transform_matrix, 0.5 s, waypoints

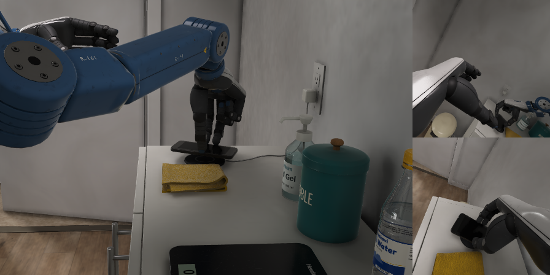R 777 221 55, -3 -1 -100, 42 91 -2, 50, tips 20 30 176, 34 99 178, 9 104 178, -14 61 80, -31 59 73. L 489 420 252, 80 -54 -25, -59 -74 -30, 136, tips 21 15 175, 30 -148 177, 6 -149 178, -18 -150 173, -40 -147 146. Camera 652 -853 386, 11 95 -29, 99 -10 3
right matrix: -0.905 0.424 -0.028 0.777 0.424 0.906 -0.006 0.221 0.023 -0.018 -1.000 0.055; gripper: 0.050; thumb: 0.020 0.030 0.176; index: 0.034 0.099 0.178; middle: 0.009 0.104 0.178; ring: -0.014 0.061 0.080; little: -0.031 0.059 0.073
left matrix: 0.018 -0.594 0.804 0.489 -0.390 -0.745 -0.541 0.420 0.921 -0.304 -0.245 0.252; gripper: 0.136; thumb: 0.021 0.015 0.175; index: 0.030 -0.148 0.177; middle: 0.006 -0.149 0.178; ring: -0.018 -0.150 0.173; little: -0.040 -0.147 0.146

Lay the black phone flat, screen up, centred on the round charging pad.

right matrix: -0.903 0.428 -0.022 0.778 0.428 0.904 0.002 0.222 0.021 -0.008 -1.000 0.035; gripper: 0.036; thumb: 0.023 0.058 0.169; index: 0.033 0.089 0.176; middle: 0.008 0.089 0.173; ring: -0.014 0.061 0.081; little: -0.030 0.059 0.073
left matrix: 0.016 -0.594 0.804 0.488 -0.391 -0.744 -0.542 0.420 0.920 -0.306 -0.244 0.252
